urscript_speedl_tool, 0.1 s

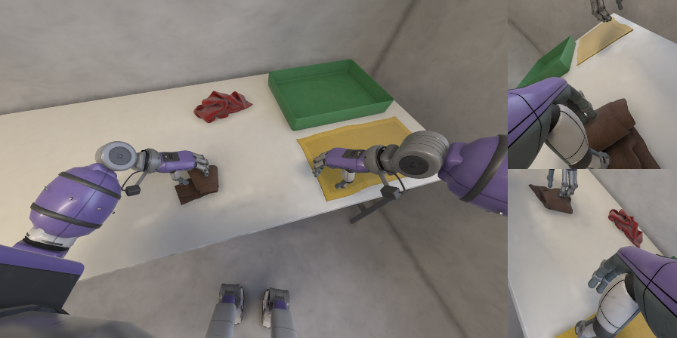R 217 463 256, 0 100 0, -76 0 64, 51, tips 15 14 124, 21 80 125, 4 80 125, -12 80 121. L -191 514 290, 14 99 7, -89 16 -43, 53, tips 15 -13 124, 21 -81 125, 4 -80 125, -13 -81 121. Base. Head 5 58. Camera 565, 0 85 53, 100 0 0

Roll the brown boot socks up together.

speedl(in_tool([0.000, 0.000, 0.000, 0.00, 0.00, 0.00]), a=5) # right
rq_move(120) # right
set_thumb([0.000, 0.000, 0.000]) # right
set_index([0.000, 0.000, 0.000]) # right
set_middle([0.000, 0.000, 0.000]) # right
set_ring([0.000, 0.000, 0.000]) # right
speedl(in_tool([-0.001, -0.023, -0.063, -0.50, -0.01, 0.01]), a=5) # left
rq_move(114) # left
set_thumb([0.000, 0.000, 0.000]) # left
set_index([0.000, 0.000, 0.000]) # left
set_middle([0.000, 0.000, 0.000]) # left
set_ring([0.000, 0.000, 0.000]) # left
set_base([0.000, 0.000, 0.00])
set_head([0.00, 0.00])
